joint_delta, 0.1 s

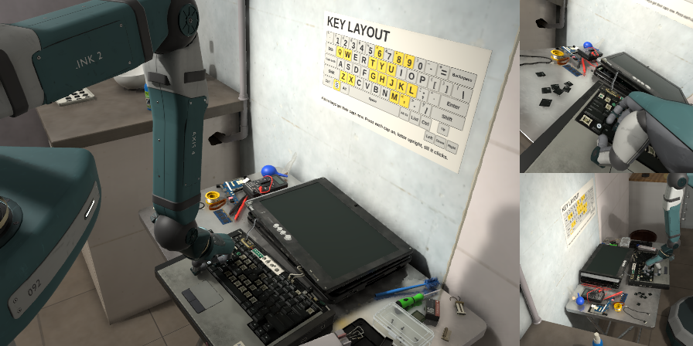R joints -61 76 115 -47 27, 242 393 26, -22 17 -96, 77 64 -6, 14, tips 17 27 106, 17 67 107, 7 43 74. Torso joints 753. Base. Camera 387 -313 695, -4 86 -51, 100 5 0

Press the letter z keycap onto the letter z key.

R500501498501500501t500500500i500501501m500500500 B500500500
